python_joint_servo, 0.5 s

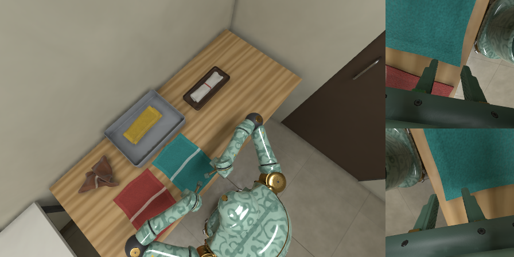R joints 125 36 -79 137 -113 115 -24, 400 -110 64, 6 3 -100, 100 -2 6, 40. L joints 132 34 -86 137 -107 108 -19, 397 103 65, 6 0 -100, -100 -4 -6, 40. Torso joints 88. Base. Camera 382 69 1180, 25 -22 -94, -71 -70 -2
right.servo_j([2.181, 0.627, -1.387, 2.399, -1.969, 2.004, -0.417])
right.gripper.move(0.040)
left.servo_j([2.309, 0.587, -1.505, 2.386, -1.869, 1.884, -0.326])
left.gripper.move(0.040)
torso.move(0.088)
base.move(0.000, 0.000, 0.000)

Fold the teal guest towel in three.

right.servo_j([2.127, 0.651, -1.445, 2.450, -2.045, 1.965, -0.384])
left.servo_j([2.245, 0.554, -1.551, 2.430, -1.953, 1.836, -0.240])
